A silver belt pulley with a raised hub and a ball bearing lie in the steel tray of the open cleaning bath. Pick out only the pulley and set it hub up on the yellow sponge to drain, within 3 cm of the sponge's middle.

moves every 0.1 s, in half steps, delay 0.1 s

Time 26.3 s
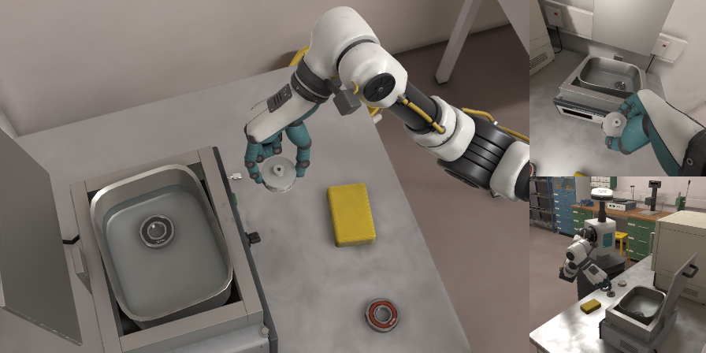C564 R507746373507592461401500483029t515515625i515574626m506545563r490543555l478542551e583756384

R584568511498462499500
R577572506498462499500
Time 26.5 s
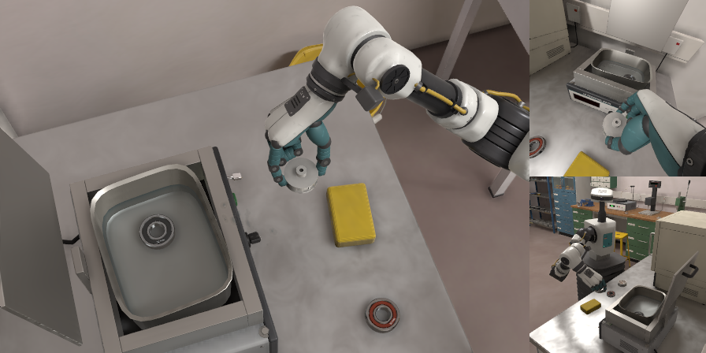C564 R515752375512592463405501470029t515515625i515574626m506545563r490543555l478542551e594756393

R574576503498462499500
R568576501500464500500
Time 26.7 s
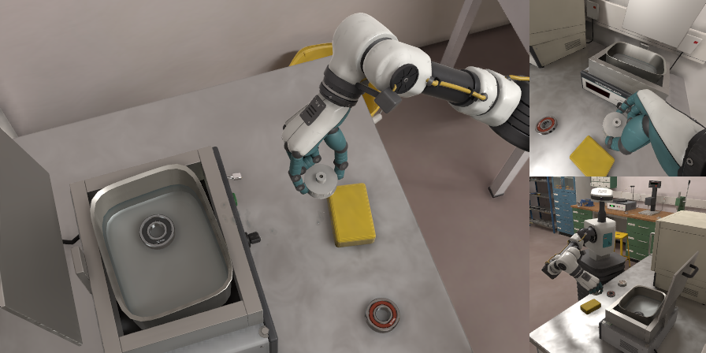C564 R523760376517592464409501458029t515515625i515574626m506545563r490543555l478542551e605754400

R562576499500468500500
R551568500500476500500
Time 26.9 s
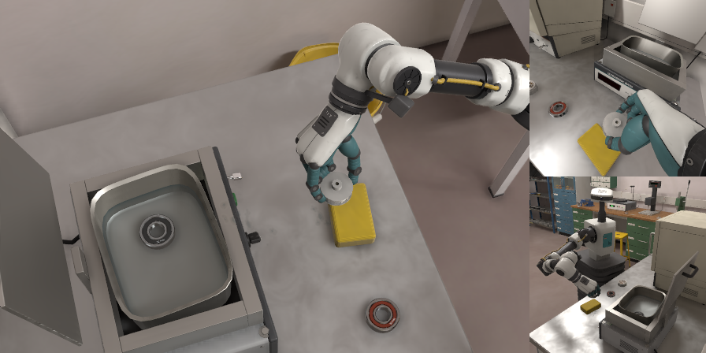C564 R529768376521592467415501448029t515515625i515574626m506545563r490543555l478542551e613750404

R538560500498484499500
R526546500
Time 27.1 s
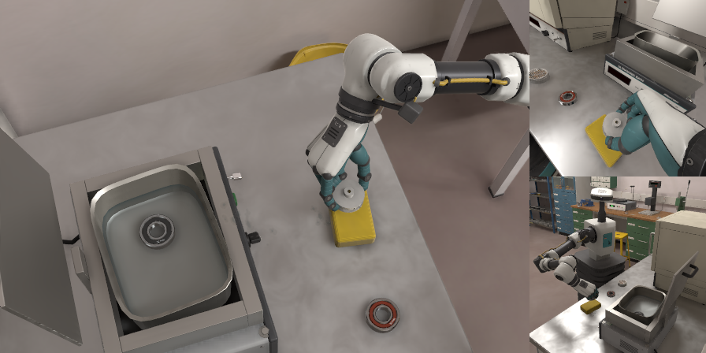C564 R534775376524592468419501441029t515515625i515574626m506545563r490543555l478542551e618747407

R514532498500498500500
R506516499
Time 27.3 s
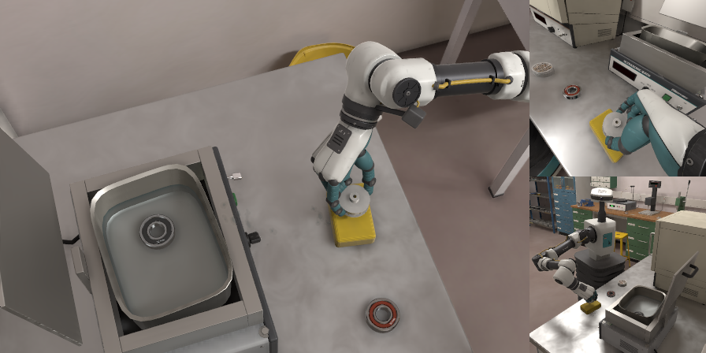C564 R536779376525591468420501440029t515515625i515574626m506545563r490543555l478542551e621745408

hold
hold
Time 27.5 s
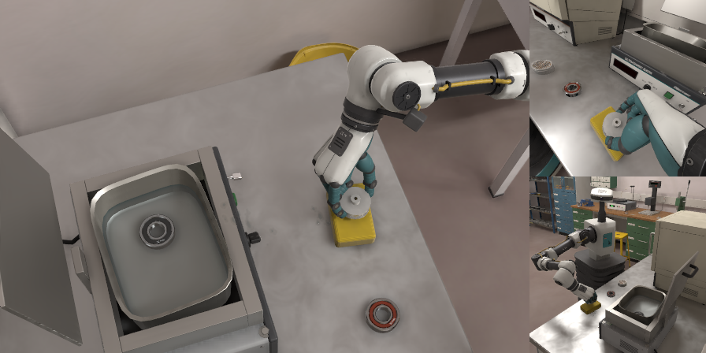C564 R537781376525592469420501440029t515515625i515574626m506545563r490543555l478542551e622744408

hold
hold
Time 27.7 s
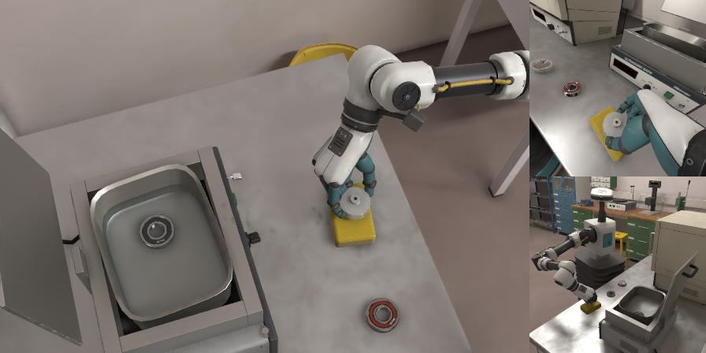C564 R536781376525592469420501440029t515515625i515574626m506545563r490543555l478542551e622744408

hold
R500496497
